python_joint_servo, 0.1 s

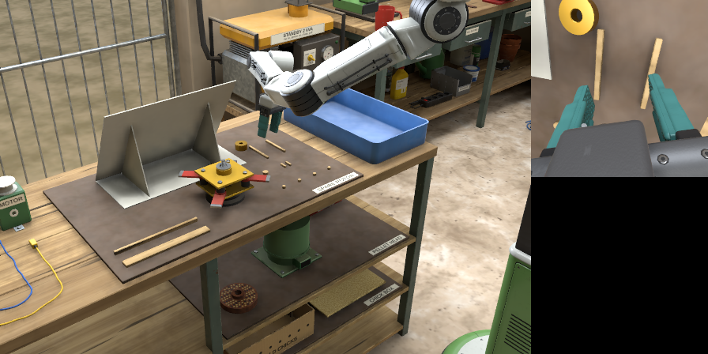R joints -58 57 86 83 -47 -90 -41, 830 124 78, 6 17 -98, 30 -94 -14, 59. Torso joints 581. Base. Camera -528 1188 903, 68 -53 -50, -62 -79 -1
arm.servo_j([-1.013, 1.002, 1.501, 1.441, -0.817, -1.570, -0.715])
arm.gripper.move(0.059)
torso.move(0.581)
base.move(0.000, 0.000, 0.000)

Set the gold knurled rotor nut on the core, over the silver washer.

arm.servo_j([-0.945, 0.993, 1.436, 1.305, -0.723, -1.552, -0.983])
